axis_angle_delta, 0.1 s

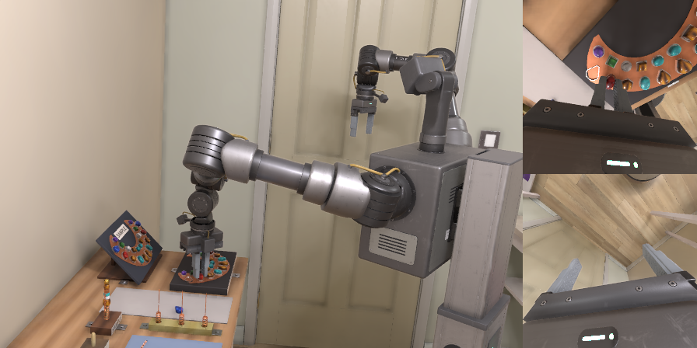R 479 -445 384, 0 0 -100, 0 100 0, 110. L 534 314 41, 0 0 -100, -29 -96 0, 14. Base. Camera -429 1326 670, 59 -77 -23, -78 -62 7

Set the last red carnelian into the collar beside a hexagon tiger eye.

right position: 0.0 0.0 0.0
left position: 0.0 0.0 -0.5; gripper: 0.0
base: 0.0 0.0 0.0
